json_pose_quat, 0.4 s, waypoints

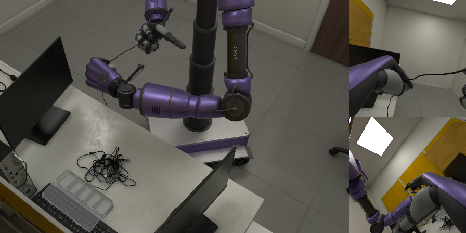R 253 164 1134, -38 91 17, 83 26 49, 168, tips 26 -18 216, 43 183 218, 10 185 219, -17 70 115, -37 68 105. L 548 147 1028, -11 -83 -54, -86 36 -37, 0, tips 13 -86 213, 33 -80 217, 12 -79 110, -18 -75 98, -39 -73 89. Camera 471 1529 2286, -12 -62 -78, -98 17 2
{"right": {"position": [0.253, 0.164, 1.134], "rotation": [0.505, -0.206, -0.611, -0.574], "gripper": 0.168, "thumb": [0.026, -0.018, 0.216], "index": [0.043, 0.183, 0.218], "middle": [0.010, 0.185, 0.219], "ring": [-0.017, 0.070, 0.115], "little": [-0.037, 0.068, 0.105]}, "left": {"position": [0.548, 0.147, 1.028], "rotation": [0.279, 0.412, -0.776, 0.388], "gripper": 0.000, "thumb": [0.013, -0.086, 0.213], "index": [0.033, -0.080, 0.217], "middle": [0.012, -0.079, 0.110], "ring": [-0.018, -0.075, 0.098], "little": [-0.039, -0.073, 0.089]}}

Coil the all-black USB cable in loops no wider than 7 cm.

{"right": {"index": [0.044, 0.185, 0.217], "middle": [0.009, 0.186, 0.219], "ring": [-0.018, 0.070, 0.115], "little": [-0.037, 0.069, 0.104]}, "left": {"thumb": [0.028, -0.102, 0.207], "index": [0.034, -0.063, 0.209], "middle": [0.011, -0.078, 0.110], "ring": [-0.017, -0.075, 0.097], "little": [-0.038, -0.074, 0.089]}}
